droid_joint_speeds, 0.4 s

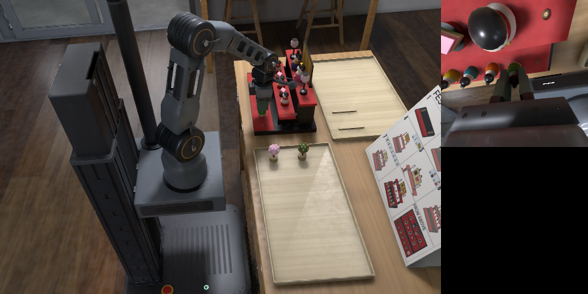R joints -39 10 123 0 47 41, 342 227 75, 0 0 -100, -4 -100 0, 17. Torso joints 349. Base. Camera 175 -831 962, 0 70 -72, 100 -6 -6

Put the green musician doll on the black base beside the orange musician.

[0.01, 0.03, 0.02, 0.01, -0.04, -0.02, 0.88, 0.000, 0.000, 0.000, 0.000]
